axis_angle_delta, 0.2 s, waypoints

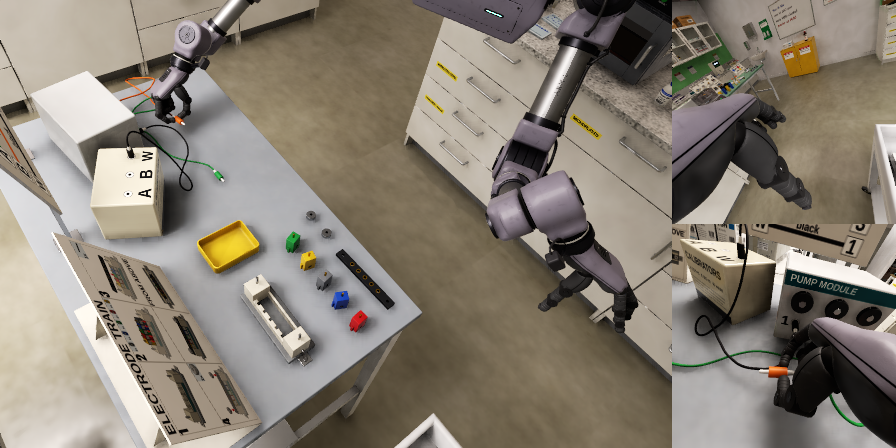R 332 -592 46, 20 34 -92, 87 -49 1, 3, tips 14 32 108, 22 55 110, 5 45 63, -12 42 56, -28 40 51. L 513 424 324, 21 20 -96, 22 -96 -15, 96, tips 15 12 123, 26 -105 124, 5 -106 125, -16 -106 122, -40 -102 103. Base. Camera 1057 148 1012, -56 -18 -81, -47 87 13

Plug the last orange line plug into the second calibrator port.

right position: 2.8 6.2 4.0; rotation: -0.93 -0.26 0.27 29.3; gripper: 0.0; thumb: 0.2 0.7 -0.2; index: -0.1 -0.6 -0.3; middle: 0.0 0.0 0.1; ring: 0.0 0.0 0.0; little: 0.0 -0.1 0.0
left position: 0.0 0.0 0.0
base: 0.0 0.0 0.0
